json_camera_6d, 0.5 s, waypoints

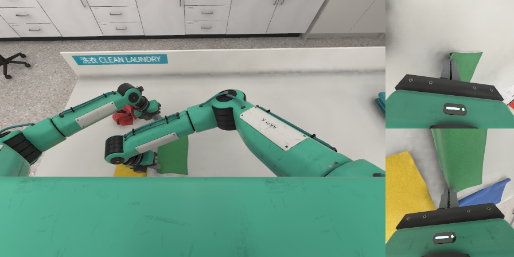R -151 160 675, 42 45 79, 91 -23 -36, 2. L -161 -41 792, 42 44 79, 91 -23 -35, 2. Base. Head 0 60. Camera 1491, 0 -50 -87
{"right": {"position": [-0.151, 0.160, 0.675], "rotation": [-0.019, -0.865, 0.501, 0.905, -0.228, -0.359], "gripper": 0.002}, "left": {"position": [-0.161, -0.041, 0.792], "rotation": [-0.025, -0.866, 0.499, 0.909, -0.227, -0.349], "gripper": 0.002}, "base": [0.000, 0.000, 0.000], "head": [0.001, 1.049]}

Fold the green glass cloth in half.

{"right": {"position": [-0.150, 0.160, 0.675], "rotation": [-0.019, -0.865, 0.501, 0.906, -0.228, -0.358], "gripper": 0.000}, "left": {"position": [-0.160, -0.041, 0.792], "rotation": [-0.025, -0.866, 0.499, 0.909, -0.227, -0.348], "gripper": 0.001}, "base": [0.000, 0.000, 0.000], "head": [0.001, 1.046]}
